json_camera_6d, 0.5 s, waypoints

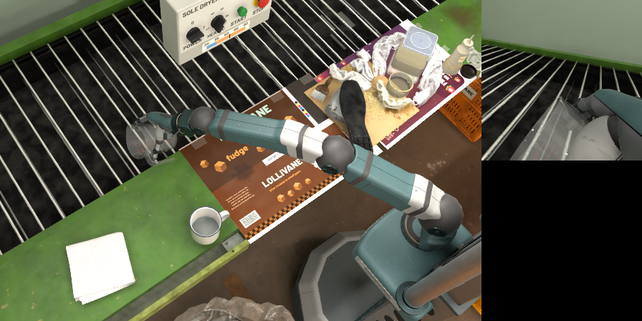R -281 -58 1513, -53 64 55, -55 -76 35, 96, tips 15 -11 123, 21 107 123, 4 98 126. Camera 1389, 8 -46 -89
{"arm": {"position": [-0.281, -0.058, 1.513], "rotation": [-0.644, 0.115, -0.757, -0.549, -0.758, 0.352], "gripper": 0.096, "thumb": [0.015, -0.011, 0.123], "index": [0.021, 0.107, 0.123], "middle": [0.004, 0.098, 0.126]}}

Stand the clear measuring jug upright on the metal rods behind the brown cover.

{"arm": {"position": [-0.268, -0.096, 1.497], "rotation": [-0.489, -0.158, -0.858, -0.379, -0.847, 0.372], "gripper": 0.083, "thumb": [0.015, 0.008, 0.127], "index": [0.020, 0.092, 0.127], "middle": [0.004, 0.091, 0.126]}}
